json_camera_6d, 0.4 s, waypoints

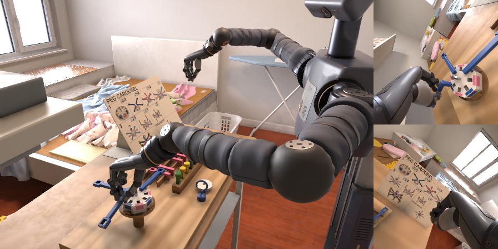R 15 -204 1269, -13 88 45, -93 -27 26, 0, tips 14 39 123, 22 48 125, 4 50 125, -12 51 122, -28 53 109. L -167 186 750, -27 96 11, 88 29 -37, 5, tips 14 -37 124, 24 -59 125, 7 -56 125, -10 -43 56, -22 -42 51. Base. Camera 1486, 0 -91 -41
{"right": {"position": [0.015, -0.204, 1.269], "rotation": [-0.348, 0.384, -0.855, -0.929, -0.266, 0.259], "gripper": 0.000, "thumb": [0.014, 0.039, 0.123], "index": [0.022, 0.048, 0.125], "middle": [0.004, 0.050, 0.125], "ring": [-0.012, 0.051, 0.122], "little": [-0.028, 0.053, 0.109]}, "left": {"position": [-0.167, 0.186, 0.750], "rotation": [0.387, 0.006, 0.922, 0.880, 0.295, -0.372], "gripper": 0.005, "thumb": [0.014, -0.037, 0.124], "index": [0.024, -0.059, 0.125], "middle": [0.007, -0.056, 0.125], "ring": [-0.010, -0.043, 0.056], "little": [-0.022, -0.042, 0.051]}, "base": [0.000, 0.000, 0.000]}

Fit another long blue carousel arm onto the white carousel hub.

{"right": {"position": [0.015, -0.204, 1.270], "rotation": [-0.348, 0.384, -0.855, -0.929, -0.266, 0.259], "gripper": 0.000, "thumb": [0.014, 0.043, 0.123], "index": [0.022, 0.050, 0.125], "middle": [0.004, 0.050, 0.125], "ring": [-0.012, 0.052, 0.122], "little": [-0.028, 0.054, 0.109]}, "left": {"position": [-0.167, 0.186, 0.751], "rotation": [0.347, 0.091, 0.933, 0.878, 0.320, -0.357], "gripper": 0.000, "thumb": [0.017, -0.049, 0.121], "index": [0.023, -0.052, 0.123], "middle": [0.006, -0.051, 0.122], "ring": [-0.010, -0.043, 0.055], "little": [-0.021, -0.042, 0.051]}, "base": [0.000, 0.000, 0.000]}
